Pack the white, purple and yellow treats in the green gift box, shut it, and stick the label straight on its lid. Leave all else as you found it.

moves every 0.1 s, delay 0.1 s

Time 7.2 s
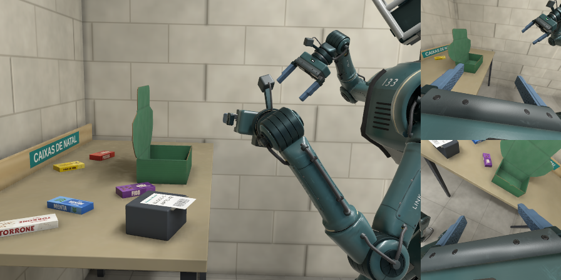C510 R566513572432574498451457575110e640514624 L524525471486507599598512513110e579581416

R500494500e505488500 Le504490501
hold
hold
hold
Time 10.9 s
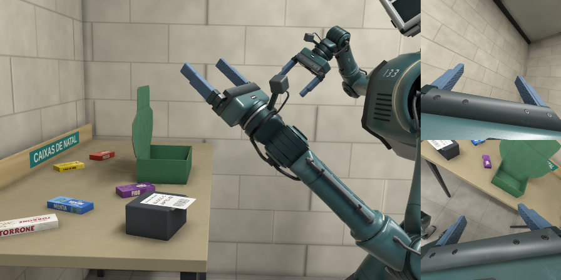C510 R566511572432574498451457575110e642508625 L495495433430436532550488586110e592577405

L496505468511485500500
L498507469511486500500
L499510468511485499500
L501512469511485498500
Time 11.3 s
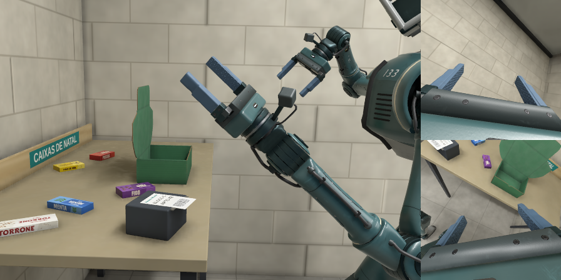C510 R566511572432574498451457575110e642508625 L494497419426433505531473591110e593581415

L502513469510485498500
L504515470510485497500
L505518471510485497500
L507519472510485497500
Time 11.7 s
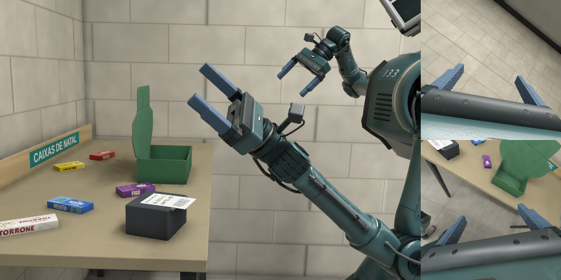C510 R566511572432574498451457575110e642508625 L495503405426437478509458590110e595583422

L508521473510485496500
L510522475510486496500
L511524476509486496500
L511522480508487496500
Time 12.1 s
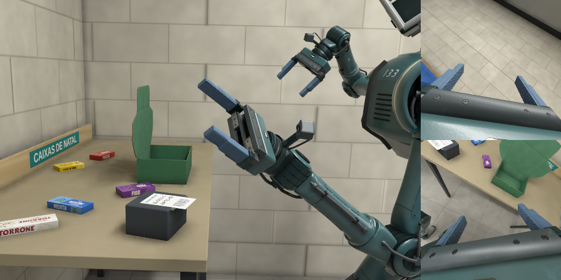C510 R566511572432574498451457575110e642508625 L498513394430446453487445583110e597585432

L510519485507489496500
L507512490505493497500
L503505496
L500501499500499500500
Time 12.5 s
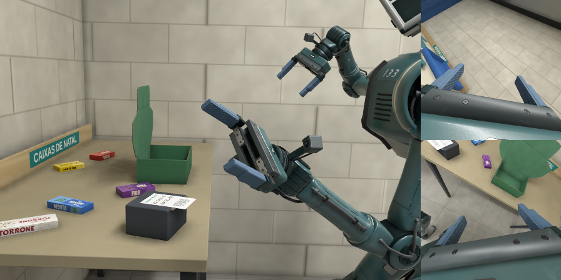C510 R566511572432574498451457575110e642508625 L503521387436455437471439573110e599585439

hold
hold
hold
B502499504
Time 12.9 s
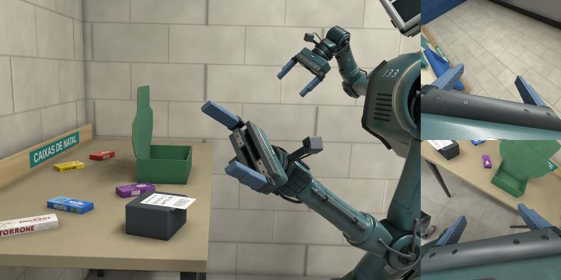C510 R566511572432574498451457575110e642508625 L503521386437456437470439573110e599585439

B507496514
B515491529
B523486544
B530483557
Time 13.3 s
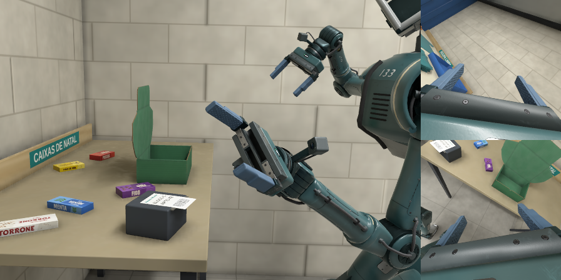C510 R557510571432573494446457572110e633508627 L506521382441455433466438571110e598585440

B534481565
B537481570
B538480571
B536481568
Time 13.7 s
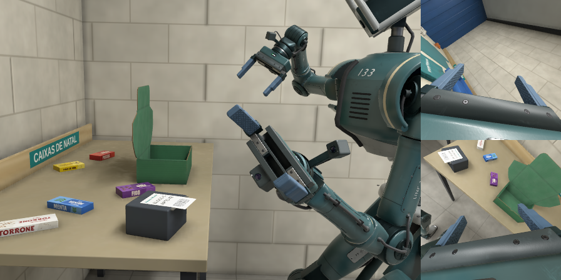C510 R529511564435573480433457560110e595508634 L516521368455455423452439563110e596585443

B532482562
B527485552
L501500500 B520489540
B513493526
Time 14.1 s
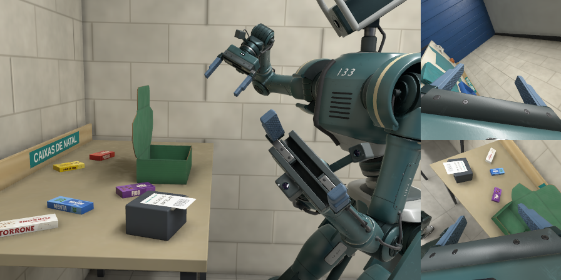C510 R506511553440574469423457547110e555508633 L527521358469455416442439554110e593585447

hold
hold
hold
hold
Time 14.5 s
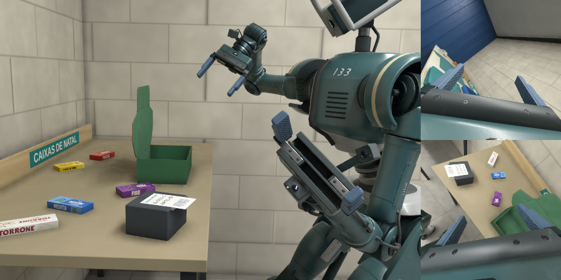C510 R502511550441574467422457545110e546508632 L530521357472455415440439552110e592585447

hold
hold
hold
R487510497499502499500
R474520494497505497500
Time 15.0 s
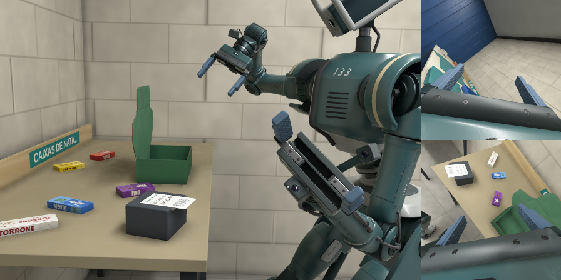C510 R502511550440573468422457545110e546508632 L530521357472455415440439552110e592585447

R466530492495508495500
R463536492494510495497
R463540492493511495500
R465542493492512495497
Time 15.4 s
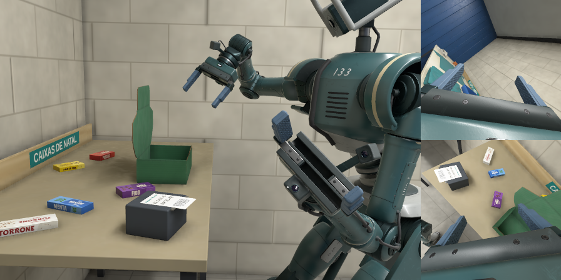C510 R489523547442575469425465556109e541513629 L530521357472456415440439552110e592585447

R467544494492513494500
R468545495492512493500
R469546495493511493500
R470547496495510492497
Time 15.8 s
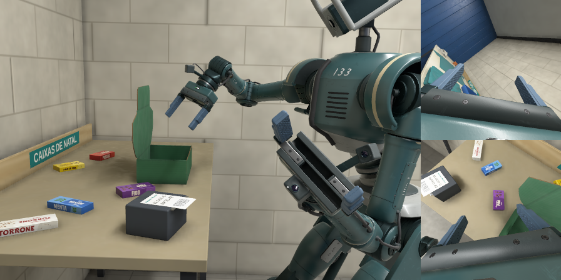C510 R475542545444577471433479572106e537521625 L530521357472456415440439552110e592585447

R469547497496509491500
R468545497496508491500
R468545498496507492500e488517483
R468543499496507494500e488515482
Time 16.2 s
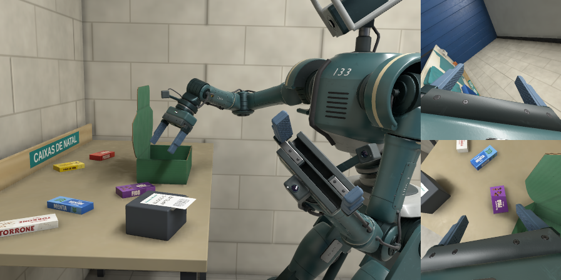C510 R463560543449582473441490580103e531530618 L530521357472456415440439552110e592585447

R471535499497506496500
R477526499498504497500
R487513500
R495504500
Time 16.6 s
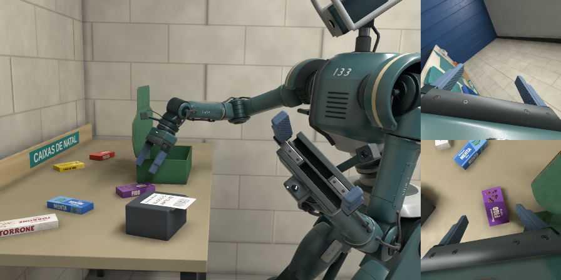C510 R449578543454585473448500586103e527536611 L530521357472456415440439552110e592585447

hold
hold
R499509497500499500500
R498518494500497500496
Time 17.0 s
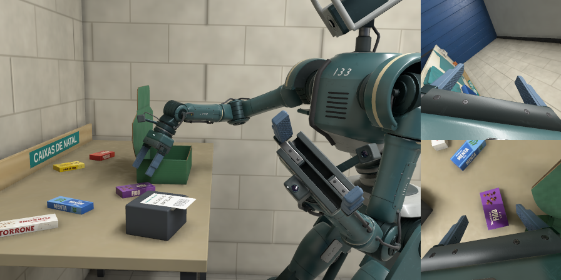C510 R448579543454585473449500586103e526537610 L530521357472455415440439552110e592585447

R495526491500497500500
R492528490500498500497
R491525491500498500497
R492518494500499500497
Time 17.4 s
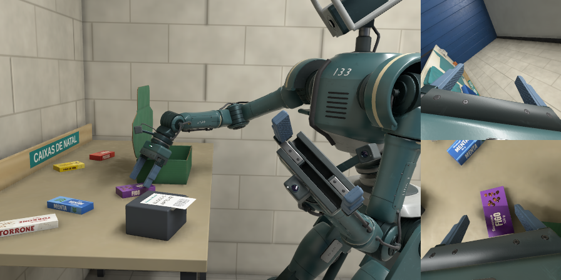C510 R446589539456585471445500584097e525541606 L530521357472455415440439552110e592585447

R495510497500500500497
R498504499500500501497
R499501500500500501497
R500501500500500500497
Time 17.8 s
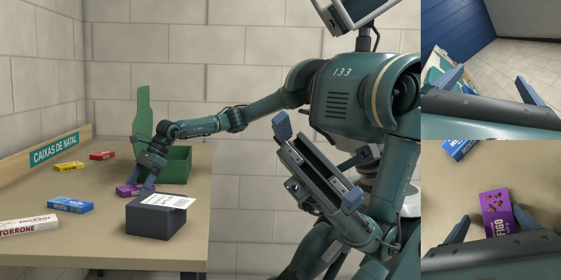C510 R444594538456585471445500583091e524543603 L530521357472456415440439552110e592585447

R500500500500500500497
R500500500500500500497
R500500501500501500497
R500500500500500500497
